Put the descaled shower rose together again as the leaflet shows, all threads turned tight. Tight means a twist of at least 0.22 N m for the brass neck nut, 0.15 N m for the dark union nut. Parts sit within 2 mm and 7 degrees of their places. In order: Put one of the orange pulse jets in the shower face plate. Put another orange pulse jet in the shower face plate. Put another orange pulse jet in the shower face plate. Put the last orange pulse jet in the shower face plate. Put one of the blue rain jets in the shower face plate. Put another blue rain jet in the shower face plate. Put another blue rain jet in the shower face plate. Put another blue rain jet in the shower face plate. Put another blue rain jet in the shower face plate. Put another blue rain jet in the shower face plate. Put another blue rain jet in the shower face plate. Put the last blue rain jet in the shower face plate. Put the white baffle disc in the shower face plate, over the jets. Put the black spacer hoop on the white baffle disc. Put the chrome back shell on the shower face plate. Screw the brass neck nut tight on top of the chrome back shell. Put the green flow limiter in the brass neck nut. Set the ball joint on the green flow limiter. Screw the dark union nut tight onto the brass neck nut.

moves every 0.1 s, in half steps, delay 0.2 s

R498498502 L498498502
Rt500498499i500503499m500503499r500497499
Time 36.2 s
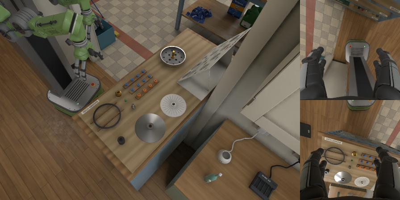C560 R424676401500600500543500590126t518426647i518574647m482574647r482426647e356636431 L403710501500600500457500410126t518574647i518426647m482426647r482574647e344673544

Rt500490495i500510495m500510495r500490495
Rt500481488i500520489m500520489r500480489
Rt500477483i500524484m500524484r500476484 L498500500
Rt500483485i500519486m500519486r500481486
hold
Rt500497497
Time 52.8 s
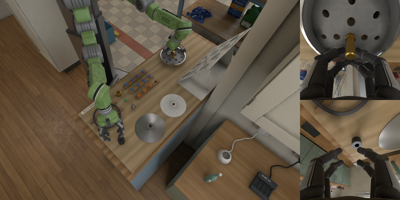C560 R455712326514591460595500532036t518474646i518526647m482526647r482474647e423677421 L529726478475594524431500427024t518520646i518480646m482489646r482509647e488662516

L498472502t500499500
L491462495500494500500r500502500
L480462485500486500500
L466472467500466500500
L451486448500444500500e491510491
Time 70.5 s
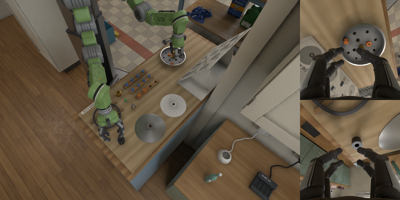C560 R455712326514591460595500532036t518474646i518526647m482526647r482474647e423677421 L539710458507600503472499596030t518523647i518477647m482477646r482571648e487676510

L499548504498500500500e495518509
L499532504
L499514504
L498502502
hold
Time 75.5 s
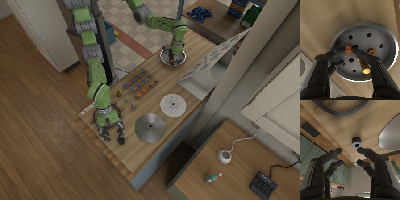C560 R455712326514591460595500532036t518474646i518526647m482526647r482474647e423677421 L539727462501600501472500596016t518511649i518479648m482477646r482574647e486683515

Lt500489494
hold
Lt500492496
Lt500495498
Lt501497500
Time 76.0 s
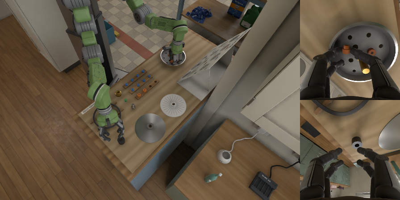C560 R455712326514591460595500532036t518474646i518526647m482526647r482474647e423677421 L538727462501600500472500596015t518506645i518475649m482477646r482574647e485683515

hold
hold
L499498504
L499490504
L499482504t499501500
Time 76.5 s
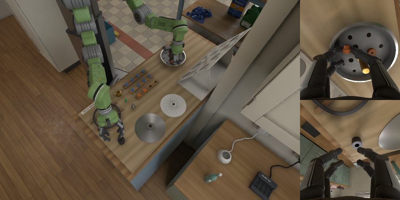C560 R455712326514591460595500532036t518474646i518526647m482526647r482474647e423677421 L539727461501600500472500596016t519507647i518475649m482477646r482574647e485683515

L497474504t498503500
L497468506t497503499
L497466506
L499478504t499497498i500503500
Lt502494498
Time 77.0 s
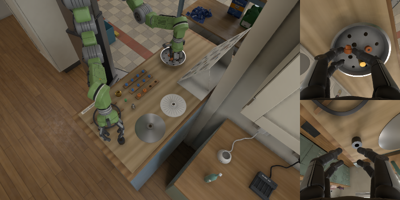C560 R455712326514591460595500532036t518474646i518526647m482526647r482474647e423677421 L538722462501600500472500596017t517511647i518478648m482477646r482574647e486682515

hold
hold
L497496506501498492500
L493496509503494480500
L489496508506490471500
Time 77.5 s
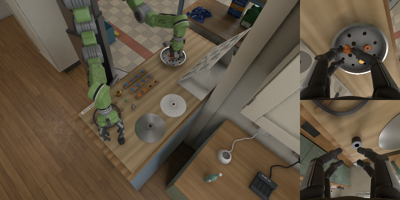C560 R455712326514591460595500532036t518474646i518526647m482526647r482474647e423677421 L539720462502600501472500596016t518509646i518477649m482477646r482574647e486681515

L489496508509488465500
L489498508510488461500
L491500507510490461500
L491500507512490461500
L489500506514488462500
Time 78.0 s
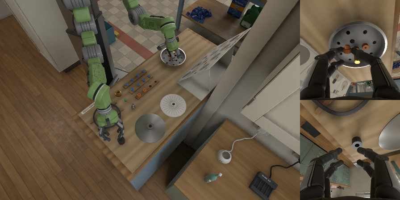C560 R455712326514591460595500532036t518474646i518526647m482526647r482474647e423677421 L537719464530595509463503593016t519509646i518477649m482477646r482574647e477687517

L489502505514490460500
L490504503516490462500
L490502503516490462500
L490504503517490464500
L492506503516492470500
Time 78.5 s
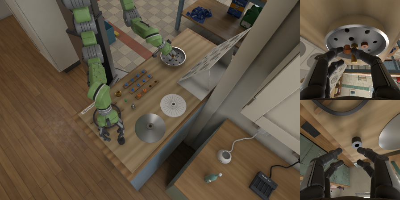C560 R455712326514591460595500532036t518474646i518526647m482526647r482474647e424677421 L536719465559577524456506590016t519509646i518477649m482477646r482574647e467691517

L493506503512494475500
L495506505509496483500
L495506507
L497502506501500496500
L497500504500500498500
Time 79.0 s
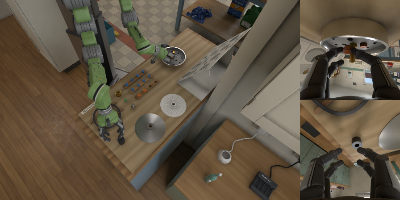C560 R455712325514591460595500532036t518474646i518526647m482526647r482474647e424677421 L534721465573558536452506588016t519509646i518477649m482477646r482574647e463693516

hold
hold
L499506506
L499512510
L497514508
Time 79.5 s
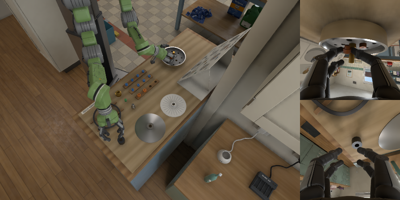C560 R455712326514591460595500532036t518474646i518526647m482526647r482474647e424677421 L534721466573557536452506588016t519509646i518477649m482477646r482574647e462693516

L497510504
L498506502
L496504501
L496502501
hold
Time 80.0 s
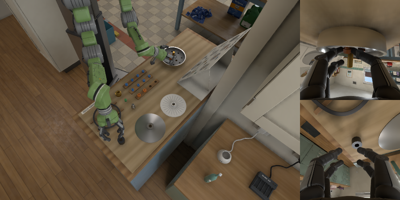C560 R455712326514591460595500532036t518474646i518526647m482526647r482474647e423677421 L534724467573557536452506588016t519509646i518477649m482477646r482574647e462694517

L500500502
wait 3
Lt500504499i500495500
hold
Lt500504499i500495500
Lt500507500i500497499
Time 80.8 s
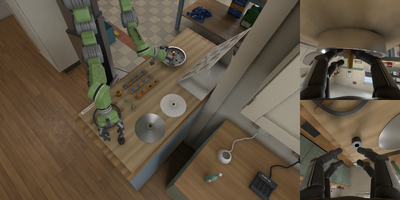C560 R455712326514591460595500532036t518474646i518526647m482526647r482474647e424677421 L534724466573558536452506588018t519509646i518476650m482477646r482574647e462694517

Lt500506501i500497499
Lt500504502i500497499
Li500497499
hold
Li500499499
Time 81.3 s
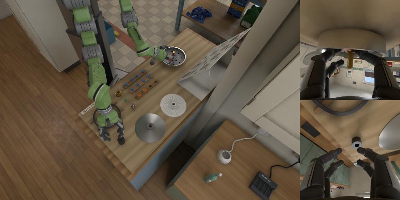C560 R455712326514591460595500532036t518474646i518526647m482526647r482474647e424677421 L533724466573558536452506588033t519518646i518469648m482477646r482574647e462694517

Li500500499
Li500501499
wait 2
L498490502
L496482501
L494472499
L490466497500500502500
L483458493495506507500
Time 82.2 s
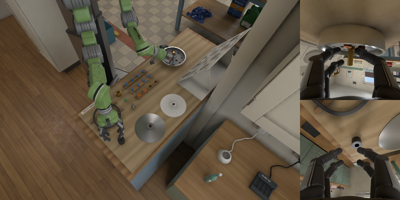C560 R455712326514591460595500532036t518474646i518526647m482526647r482474647e424677421 L533722466573558536452506588033t519518647i518469647m482477646r482574647e462694516

L479458491492510511500
L486472496495508509500
hold
L500500502
hold
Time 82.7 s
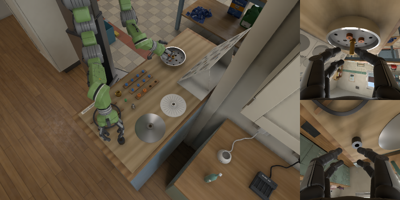C560 R455712326514591460595500532036t518474646i518526647m482526647r482474647e424677421 L530714464571564530457506590033t519518647i518469647m482477646r482574647e461692517

L498498500t500504500i500503500m500501500r500497500
L489496490i500505500r500491500
L481494475498504502500i500505500r500488500
L467498449497514508500i500505500r500489500
L454504425494526515500i500504500r500489500
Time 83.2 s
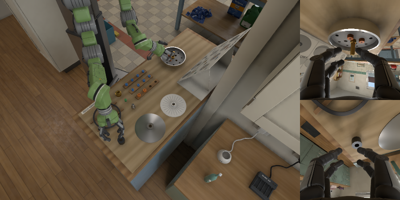C560 R455712326514591460595500532036t518474646i518526647m482526647r482474647e424677421 L528714462571564530457506590033t519522647i518472647m482478646r482567647e461692516

L445510405495538523500r500489500
L440512394496548530500r500489500
L439510390497556534500i500501500r500489500
L437512388499558536500r500489500
L438512386503558537500r500488500
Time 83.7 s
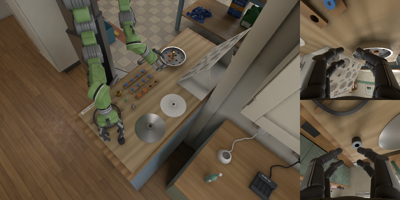C560 R455712325514591460595500532036t518474646i518526647m482526647r482474647e424677421 L515716438564577507485503599029t519522647i518477647m482478646r482550647e460688508

L439512388507556535500r500488500
L442512395508548527500r500488500
L447510407507538521500r500488500
L459512433504526515500
L473512460501514508500t500496499i500506499m500506499r500497499
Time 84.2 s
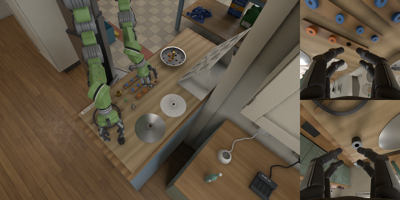C560 R455712326514591460595500532036t518474646i518526647m482526647r482474647e424677421 L499721408538592489531499595029t519522647i518477647m482478646r482532647e461677492

L486508484t500501500i500500499m500500501r500495500
L496502497498502502500t500501500i500499500m500499500
L499500504
Lr500498500
L500500502t500497500i500502500m500503500r500497500
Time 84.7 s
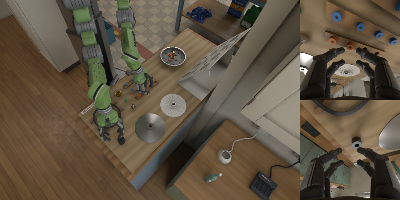C560 R455712326514591460595500532036t518474646i518526647m482526647r482474647e424677422 L494723400532594487539499592028t519522646i518478646m482479647r482524647e461669484

L500512502t500495500i500505500m500504500r500494500
L499524504m500504500
L499520506t500495500i500505500m500504500r500494500
Lt500495500i500505500m500504500r500494500
Lt500495500m500504500r500494500
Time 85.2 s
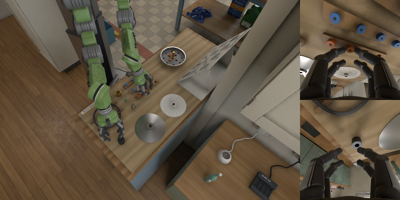C560 R455712325514591460595500532036t518474646i518526647m482526647r482474647e423677421 L495726400532594487539500592019t519517646i518482646m482482646r482518647e461670485

Lt500501500i500499500m500504500r500494500
Lm500504501r500494500
L499504504m500504501r500494500
Lm500505500r500494500
Lm500506499
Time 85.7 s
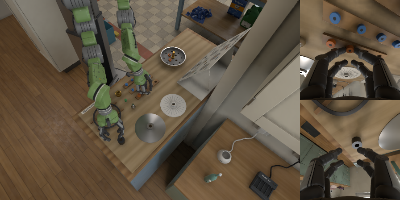C560 R455712326514591460595500532036t518474646i518526647m482526647r482474647e424677421 L495726400532594487539500592018t518516647i518482646m482487647r482509647e461670485

Lm500506499
Lt500497499i500504499m500505498r500495497
Lt500494498i500509497m500509496r500490495
L499500504t500491496i500514495m500513493r500486492
L499482504t500491497m500512494
L499464506i500512496
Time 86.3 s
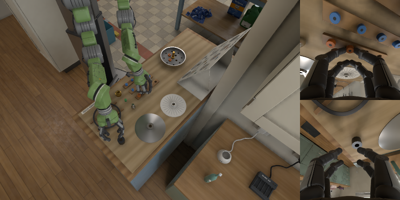C560 R455712326514591460595500532036t518474646i518526647m482526647r482474647e424677421 L495726400532594487539500592016t518515646i518484646m482493646r482505646e461670485

L506456513t500494498i500508497m500508496r500491496
L517464525500502500500t500497499i500504499m500505498r500495498
L536474546500506500500t500496499i500505499r500494498
L553482564500508500500i500507498m500507497r500492497
L567486582500512500500t500494498i500509497m500509496r500491496
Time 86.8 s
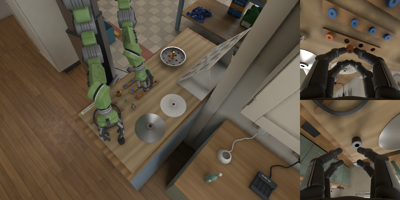C560 R455712325514591460595500532036t518474646i518526647m482526647r482474647e424677422 L497718403531594486541500591016t518515646i518483646m482492646r482505646e462671486

L574484591500514500500i500510497m500510496r500489495
L577484596502516500500t500492497i500511496m500511495r500488494
L577484596502516500500t500491496i500512495m500513494r500487493
L577486596502516498500
L577486596502516498500i500513495
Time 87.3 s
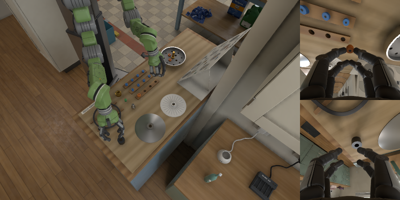C560 R455712326514591460595500532036t518474646i518526647m482526647r482474647e424677421 L516714425529594482552501586015t518515646i518484646m482493646r482504646e469681502

L579484596500516500500r500487494
L577484594500516500500
L572486589502514500500
L564486578502510498500
L548490559500506498500t500493498i500511496m500511495r500489495
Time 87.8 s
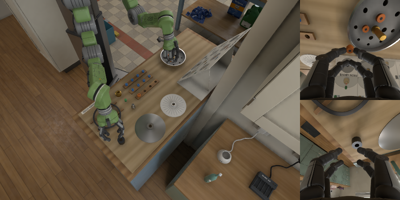C560 R455712326514591460595500532036t518474646i518526647m482526647r482474647e423677421 L536711449526594478564501577014t518514646i518484646m482493646r482504646e476686517

L532492543500504500500t500496499i500507498m500507497r500493497
L517496525t500497499i500505499m500506498r500494498
hold
Li500506498r500494497
hold
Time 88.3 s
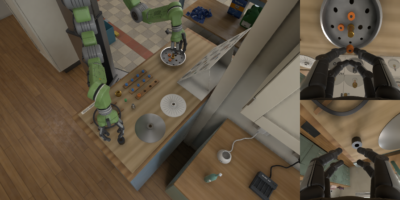C560 R455712326514591460595500532036t518474646i518526647m482526647r482474647e423677421 L546709461525594477568500574016t518515647i518483646m482492646r482504647e480686523

L498502502
L499520504
L499542504
L499560504
L500562502
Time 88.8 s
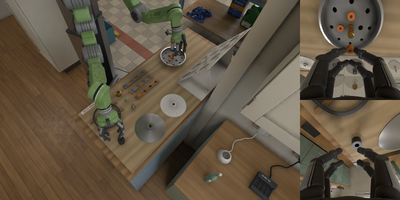C560 R455712326514591460595500532036t518474646i518526647m482526647r482474647e423677421 L546712461525594477567500574016t518515646i518484646m482492647r482504647e480687523

L500552502
L498536502
L497518504
hold
hold
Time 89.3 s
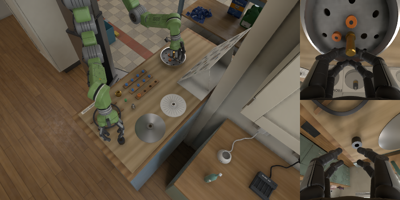C560 R455712326514591460595500532036t518474646i518526647m482526647r482474647e423677421 L546725461525594477567500574016t518515646i518484646m482492647r482504647e477691526

hold
L500500502t500498499i500503499m500503499r500497499
Lt501500500i500501500m500501500r500499500
Lt500501500i500499500m500499500r500501500
Lt500502500i500498500m500498500r500502500
Lt500502500i500497500m500498500
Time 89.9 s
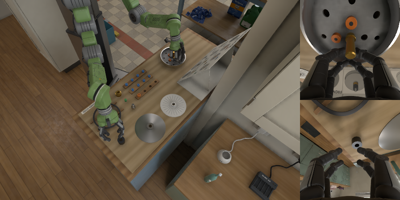C560 R455712326514591460595500532036t518474646i518526647m482526647r482474647e423677421 L546726461525594477567500574017t519516647i518483647m482492647r482505647e477692526

Lt500503500i500497500m500497500r500503500
Lt500507500i500492500m500488500r500512500
Lt500505500i500494500m500488500r500515500
L500486502t500502500i500498500r500513500
L498472502i500502500
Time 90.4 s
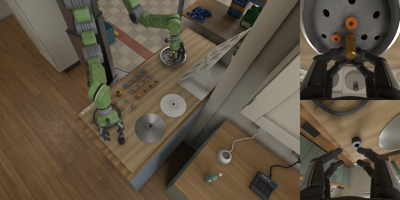C560 R455712326514591460595500532036t518474646i518526647m482526647r482474647e423677421 L546726461525594477567500574026t519521647i518479647m482487647r482510647e477692526

L493462493i500502500
L484462482
L470472455500504500500
L454488429500506500500
L440496409500508500500
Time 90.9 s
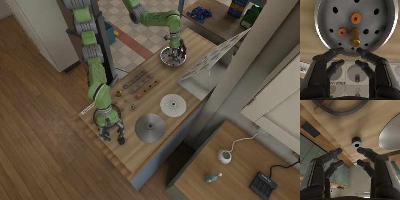C560 R455712326514591460595500532036t518474646i518526647m482526647r482474647e423677421 L544718458525594477567500574030t519523647i518477647m482478647r482523647e478690524

L434498398500510500500
L428498395500512500500
L424498396498512500500
L421498400498514500500
L417498405498514500500
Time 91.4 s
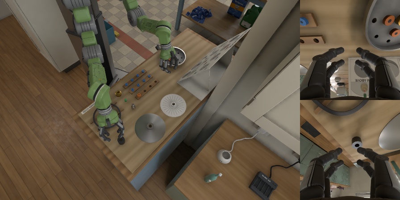C560 R455712325514591460595500532036t518474646i518526647m482526647r482474647e423677421 L527718432523594476574499568030t519523647i518477647m482477647r482523647e476685511

L410498408498514502500
L406498412498512502500
L403498415498512500500
L403500419498512500500
L411502429498510500500
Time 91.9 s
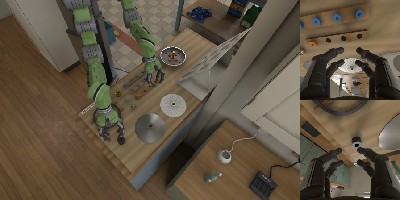C560 R455712326514591460595500532036t518474646i518526647m482526647r482474647e423677421 L504718406520594473581499559030t519523647i518477647m482477647r482523647e469678496

L424508441498508502500
L449520462
L472528482
L490522497498502500500
hold
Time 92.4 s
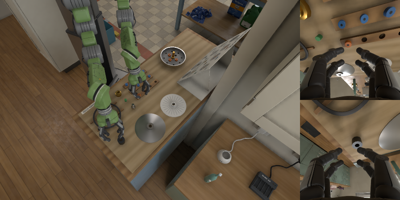C560 R455712325514591460595500532036t518474646i518526647m482526647r482474647e424677422 L485721390518594472585499553030t519523647i518477647m482477647r482523647e461669485

L499500504
hold
L500500502t500497500i500503500m500504500r500496500
L500510502t500495500i500505500m500506500r500494500
L500522502t500495500i500505500m500506500
L500518502t500495500i500505500m500506500r500494500
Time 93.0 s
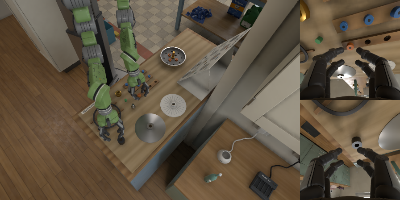C560 R455712326514591460595500532036t518474646i518526647m482526647r482474647e424677422 L485723390518594471585500553028t519522647i518478647m482478647r482522647e461669484

L500506502500500500500t500495500i500505500m500506500r500494500
Lt500495500i500505500m500506500r500494500
Lt500500499i500500499m500506500r500494500
Lt500500499i500500499m500506499r500494499
Lm500506499r500494499
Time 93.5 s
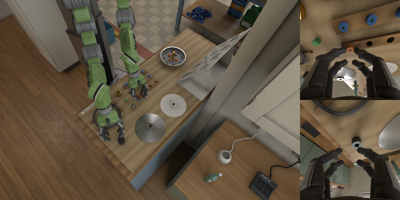C560 R455712326514591460595500532036t518474646i518526647m482526647r482474647e424677422 L485726389518594471585500553017t519516647i518483647m482487647r482513647e461669484

Lt500499500i500501500m500502499r500498499
Lt500496498i500506498m500505497r500495497
Lt500492497i500511496m500510495r500490495
Lt500491496i500513495m500512494r500488494
Lt500492497m500511495r500489495
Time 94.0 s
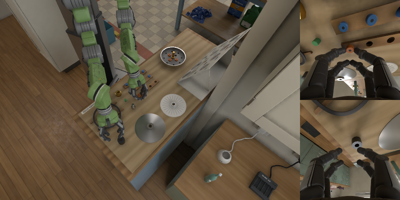C560 R455712326514591460595500532036t518474646i518526647m482526647r482474647e424677421 L485726389518594471585500553017t519516646i518483646m482493646r482507646e461669484

L499496504i500512496
L499480504
L499460504t500493498i500510497m500509496r500492496
L505446511500494500500t500496499i500506498m500505498r500496498
L511446522500486500500t500497500i500505499m500503499r500497499
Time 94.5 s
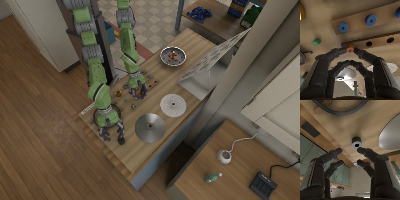C560 R455712325514591460595500532036t518474646i518526647m482526647r482474647e424677421 L485725389518594471585500553015t519515646i518484646m482494645r482506645e461669484

L530456547500476500500t500496499m500504499r500496499
L550472572500464500500t500495498i500507498m500506498r500494498
L566482590500452500500t500494498i500509497m500507497r500493497
L573486599502442500500t500493497i500510496m500508496r500491496
L574488604502436500500i500512495m500510495r500490495
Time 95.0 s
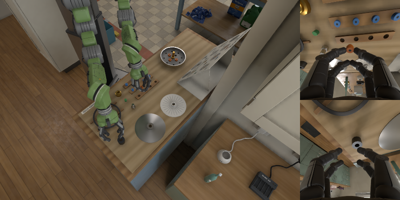C560 R455712325514591460595500532036t518474646i518526647m482526647r482474647e424677422 L491714398522594474575500566016t519515646i518484646m482494646r482507646e462672489

L572488605502432498500t500492497i500513495m500511495r500489495
L572488605502430498500i500512496
L572488605502428498500
L573488608502426500500
L571488609502424500500
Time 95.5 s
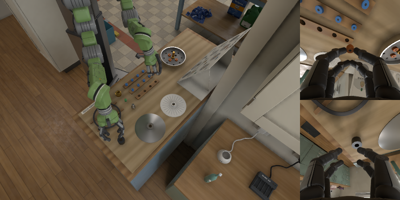C560 R455712326514591460595500532036t518474646i518526647m482526647r482474647e423677421 L510710425533594490528501596015t519515646i518484646m482495645r482506645e467679500

L571488609502426498500
L571490607502428498500
L571488609502432500500
L569488607502438500500
L563490598502448500500
